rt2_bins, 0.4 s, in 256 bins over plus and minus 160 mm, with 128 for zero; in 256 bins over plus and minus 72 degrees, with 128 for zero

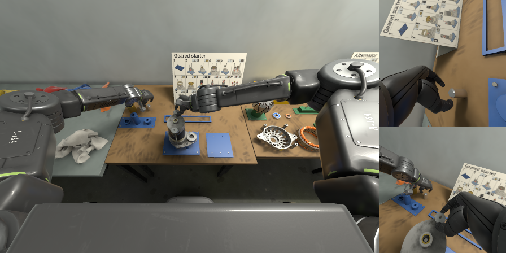R 477 56 206, -8 49 -87, 99 15 -1, 9, tips 11 26 104, 14 56 105, 6 37 57, -8 34 52, -17 33 47. L 665 252 68, 24 29 -93, -79 62 0, 21, tips 13 -16 104, 13 -63 106, 5 -37 63, -8 -34 56, -18 -33 50. Base. Head 0 56. Camera 124 1 621, 56 0 -83, 0 -100 0

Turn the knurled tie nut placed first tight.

0 128 128 128 129 128 117 255 129 127 129 128 127 127 128 128 126 128 128 126 127 128 126 128 128 128 128 128 128 190 128 128 128 128 128 128 128 128 128 128 128 128 128 128 128 128 128 128 128 128
